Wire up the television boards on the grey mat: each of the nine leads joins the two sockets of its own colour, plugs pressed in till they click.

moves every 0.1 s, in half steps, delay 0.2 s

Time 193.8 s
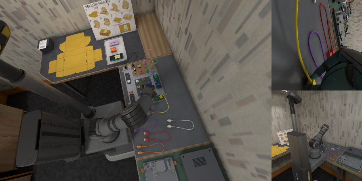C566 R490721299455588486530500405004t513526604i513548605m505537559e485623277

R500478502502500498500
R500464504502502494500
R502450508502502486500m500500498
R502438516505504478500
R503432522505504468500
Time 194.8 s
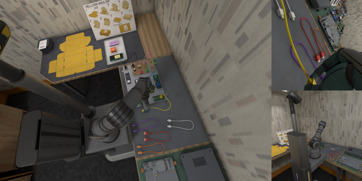C566 R491705305479597492525497403004t513526604i514548605m506537554e473611276

R505440540509508452500
R507448544509508452500
R509460552507508452500
R510474558507508452500
R512486564507508452500
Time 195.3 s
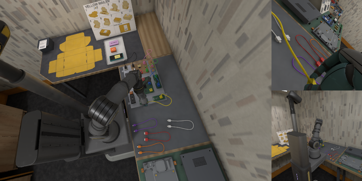C566 R494693313511599498519496402004t513526604i514548605m506537553e460603278

R514496568509506452500
R516500570509506450500
R516502572509506450500
R514506572509508450500
R514512568507508452500
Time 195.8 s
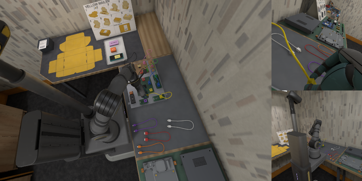C566 R497690326543590501512495401004t513526604i514548605m506537553e462606286

R512522562507508452500t502512496i501491497m500501499
R510536556507506450500
R509548548509506452500
R509558540509506452500
R507564532509506458500
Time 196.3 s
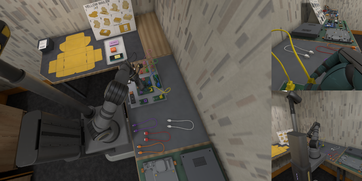C566 R501694339570571502506497400004t514527604i513549605m506538553e467615300

R505564524507504466500
R504560516505502478500
R502552508
R502542504502500494500e509538518
R500530502
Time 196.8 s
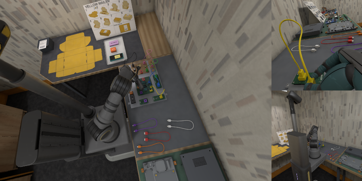C566 R502705345585552502502501400004t514527604i513549605m506538553e468628313

R500518500t500511497i502489496
R500508498500500500500
hold
hold
R502500498
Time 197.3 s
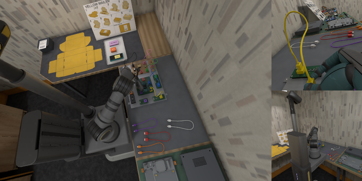C566 R502710346586550502502501400004t514527604i513549605m506538553e469634316

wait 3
R500506500490500496500
R498512500482500494500e483524526
R498514502482500494500e477524529
R498512500e479514521
R500510498
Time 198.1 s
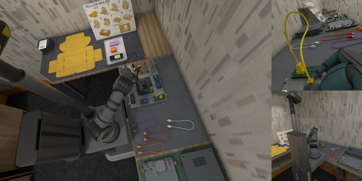C566 R502711346587549500502497400004t514527604i513549605m506538553e469636318

R502508498
hold
Rt499511496
hold
hold
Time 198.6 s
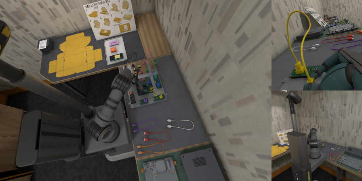C566 R502713346588548498502493400004t515527604i514549605m506538553e466638320

R500502498496496510500t499517494i503483493m500500501
R502502498492492518500t500522491i504477489
R504502498489488526500t500523490
R508502498489486530500t500524490
R508504500489488534500i503477489m500500499
